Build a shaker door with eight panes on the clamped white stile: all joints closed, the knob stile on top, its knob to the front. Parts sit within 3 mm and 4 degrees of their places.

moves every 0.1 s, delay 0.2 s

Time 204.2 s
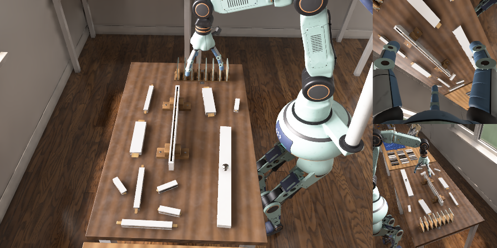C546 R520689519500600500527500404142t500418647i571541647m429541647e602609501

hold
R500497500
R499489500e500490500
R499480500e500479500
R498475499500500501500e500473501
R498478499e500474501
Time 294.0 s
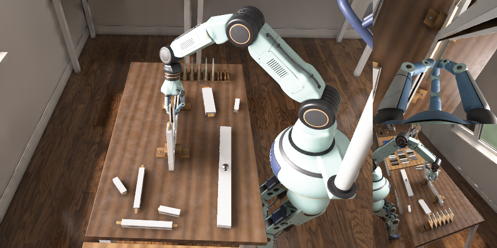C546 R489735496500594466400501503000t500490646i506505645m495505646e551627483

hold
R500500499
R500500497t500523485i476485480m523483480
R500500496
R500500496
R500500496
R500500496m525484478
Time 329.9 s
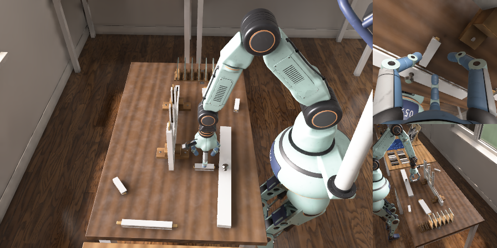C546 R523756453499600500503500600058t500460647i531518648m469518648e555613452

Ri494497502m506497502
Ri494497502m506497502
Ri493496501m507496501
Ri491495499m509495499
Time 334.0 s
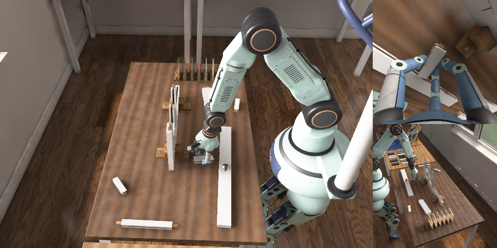C546 R521756455481598501475494597013t500475647i507506647m493506648e557612453

R489488520503479518500
R487487523503480520500
R486485526502481522500
R486484528502483524500
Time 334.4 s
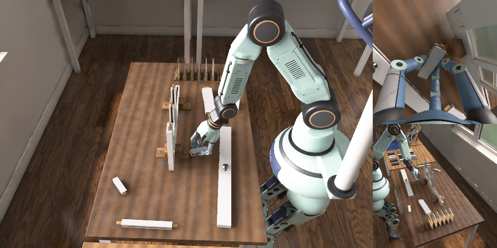C546 R515750463456590495449479583013t500475647i507506647m493506648e561610461

R487483528502486526500
R489480528502489528500
R491477529502492529500
R494475528502497531500
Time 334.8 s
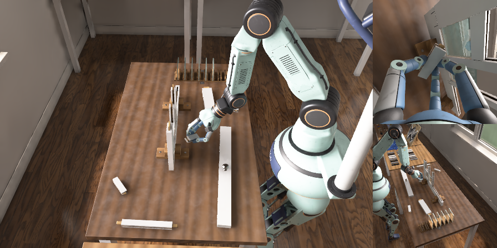C546 R508740476424563483445453569013t500475647i507506647m493506648e560614477

R496474526501501531500
R497473524502506531500
R497473522503510530500
R495478517504512526500
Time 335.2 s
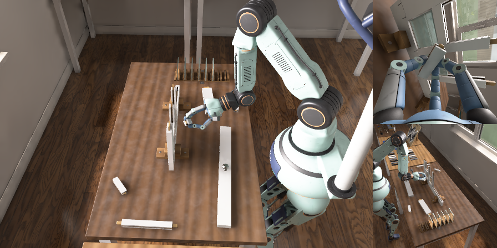C546 R506729486406530485469434569013t500475647i507506647m493506648e558624493

R492483512505512521500
R488491506504509514500
R486497501502505507500
R491499500501502502500
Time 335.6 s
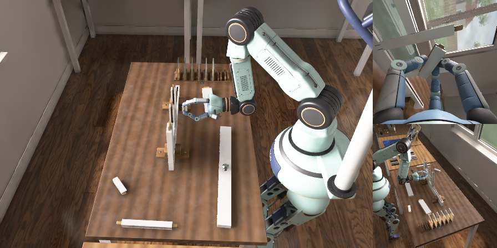C546 R502720492400500501501425566013t500475647i507506647m493506648e551635495

R497500500
hold
hold
R499500500
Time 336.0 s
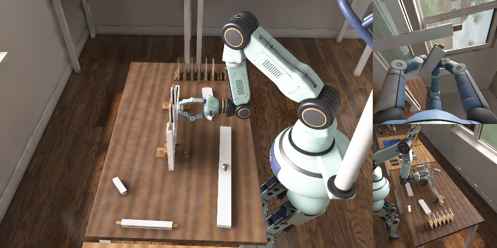C546 R500720492400498503503425566013t500475647i507506647m493506648e549636493

hold
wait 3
R498500500
R496500500
R496500501
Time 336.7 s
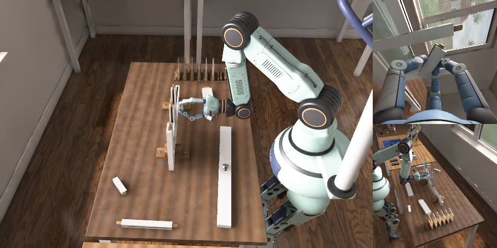C546 R500720492400498503503425566013t500475647i507506647m493506648e549636493

R496500501
R496500501499500499500
R495500500
R495499500
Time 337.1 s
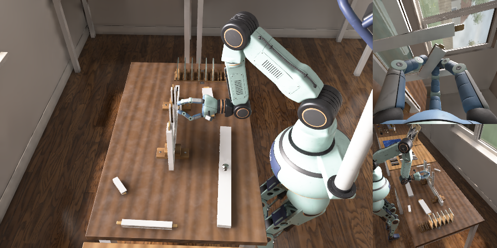C546 R498720492400498503503425566013t500475647i507506647m493506648e549636492

R495500500
R495500500
R495500500
R495500500
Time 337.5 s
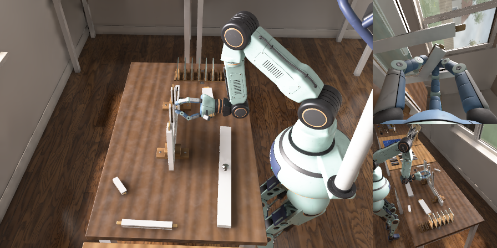C546 R495720492400499503503425566013t500475647i507506647m493506648e548635491

R495500500
R496500500
R495500500
R495500500
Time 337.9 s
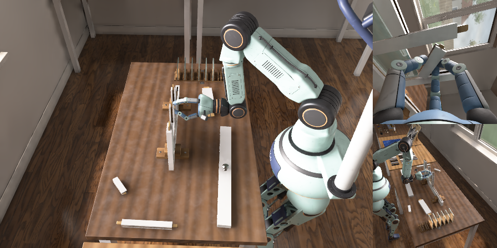C546 R493720492400499503503425566013t500475647i507506647m493506648e548635490

R496500500505501500500
R498500500512501500500
R500500499517500499500
R500500498519499499500
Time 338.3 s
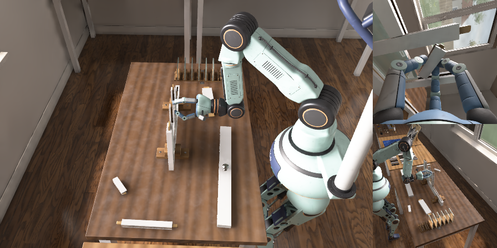C546 R491720492400499504503422562013t500475647i507506647m493506648e547635489

R500500498520500499500
R500501499519500499500
R500502498519500500500
R500502499519500500500
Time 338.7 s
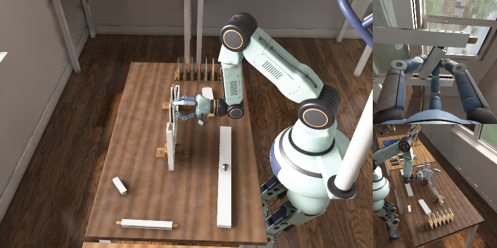C546 R491720491400499503502407537013t500475647i507506647m493506648e547635489

R500502499519500499500
R500502498519500499500
R500502498515500499500
R500501500507500500500
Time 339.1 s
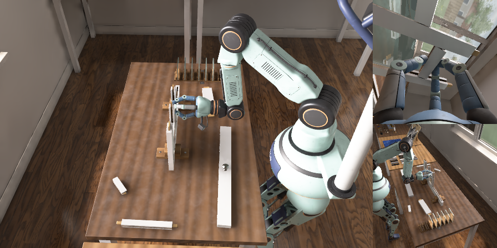C546 R491721491400498503502400509013t500475647i507506647m493506648e546636489

hold
hold
hold
Rt500487499i502498498m497499498
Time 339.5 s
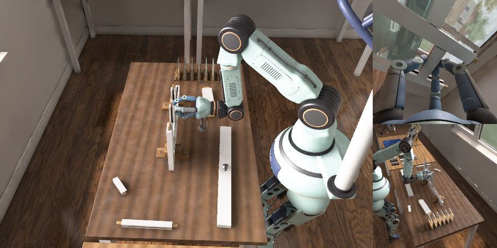C546 R492721491400498503502400499013t500475647i507506647m493506648e546637489

Rt500489498i504498498m494499499
Rt500490498i506498499m492500500
Rt500491499i503500500m497501500
Rt500497501i499501501m502501500
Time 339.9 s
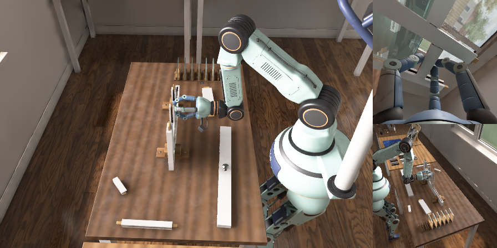C546 R492721491400498503502400499024t500464646i510503645m488504646e546637489

Rt500499503m504500500
Rt500502504i497501501m504500500
Rt500504503
Rt500505502
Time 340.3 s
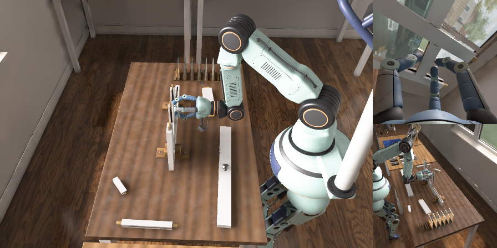C546 R492721491400498503502400499022t500463648i509505647m491505646e546637489

Rt500502500
Rt500499498
Rt500497498
hold
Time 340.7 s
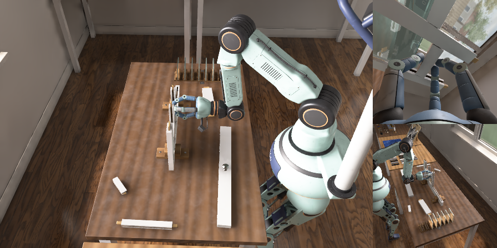C546 R492721491400498503502400499020t500465648i509505647m491505646e546637489

hold
Rt500499499
hold
R503500500500500499500t500499499
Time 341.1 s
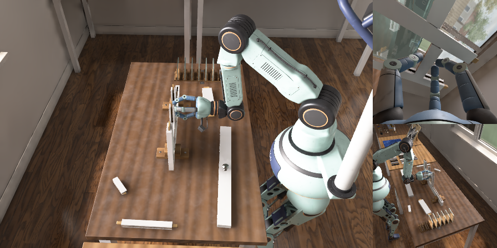C546 R492721491400498503502400499021t500464647i509505647m491505646e546637489

R506499499
R508499499499499499500
R507500500499499499500t500500501
R504503500
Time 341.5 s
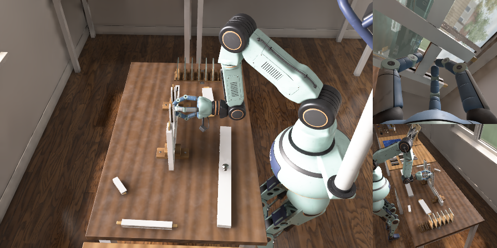C546 R494721490400500502500400500022t500463646i509505647m491505646e547636490

R501506500
R500508500t500501500
R500510500
R500509500
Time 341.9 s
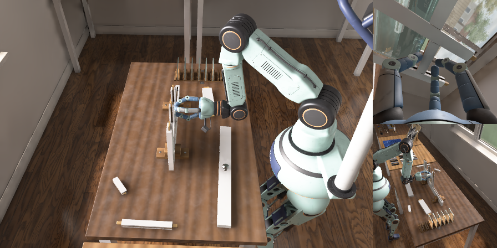C546 R495723490400500502500400500022t500463647i509505647m491505646e546638491

R500508500
R500506500
R501504500
R503502500
